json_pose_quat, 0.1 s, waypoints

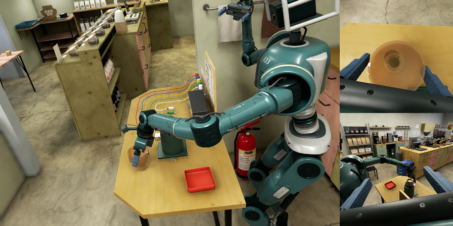R 306 -244 521, 19 98 -7, 96 -18 21, 110. L 615 334 74, 37 7 -93, 18 -98 0, 110. Base. Camera 87 1086 798, 36 -78 -51, -93 -35 -12
{"right": {"position": [0.306, -0.244, 0.521], "rotation": [0.375, -0.513, -0.521, -0.570], "gripper": 0.110}, "left": {"position": [0.615, 0.334, 0.074], "rotation": [0.018, -0.977, -0.091, -0.191], "gripper": 0.110}, "base": [0.000, 0.000, 0.000]}

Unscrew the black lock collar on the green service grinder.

{"left": {"position": [0.614, 0.333, 0.085], "rotation": [0.018, -0.977, -0.091, -0.192]}, "base": [0.000, 0.000, -0.001]}
